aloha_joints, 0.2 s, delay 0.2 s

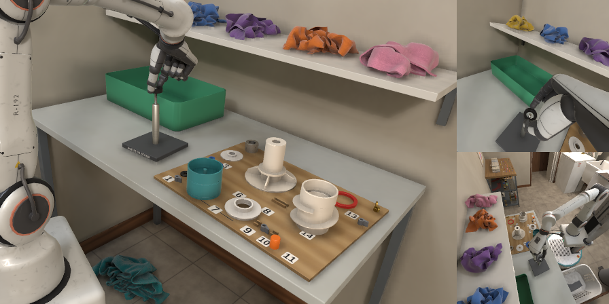R joints -26 3 103 23 50 -36, 523 377 213, -20 32 -93, 81 59 3, 18, tips 21 39 176, 21 94 178, 9 64 90, -14 61 80, -31 59 73. Torso joints 373. Base. Camera 19 -666 572, 54 71 -44, 82 -57 8
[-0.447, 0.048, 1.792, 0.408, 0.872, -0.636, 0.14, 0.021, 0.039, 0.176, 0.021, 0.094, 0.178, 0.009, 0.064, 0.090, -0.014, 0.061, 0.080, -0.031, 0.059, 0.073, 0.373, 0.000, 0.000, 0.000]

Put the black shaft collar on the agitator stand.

[-0.446, 0.054, 1.820, 0.444, 0.840, -0.658, 0.02, 0.022, 0.047, 0.175, 0.022, 0.087, 0.176, 0.009, 0.064, 0.089, -0.014, 0.060, 0.080, -0.031, 0.059, 0.074, 0.373, 0.000, 0.000, 0.000]
